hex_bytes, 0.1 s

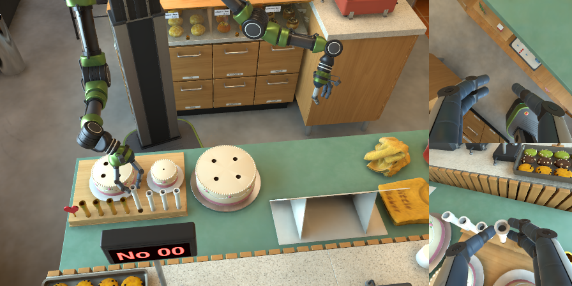R -302 1171 754, 33 70 -64, -89 -1 -47, 17, tips 0 -15 145, 12 20 147, -12 17 147. L 475 1240 1268, 15 98 -9, -71 4 -71, 38, tips 0 28 146, 12 -27 147, -12 -27 147. Base. Camera 2169, -1 78 63, 100 1 0

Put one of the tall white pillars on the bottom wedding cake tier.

8167547408137FF7EBFB38008008008007EB7FB8007F07F9800800800800800800B16800800800800800800800800800800800800
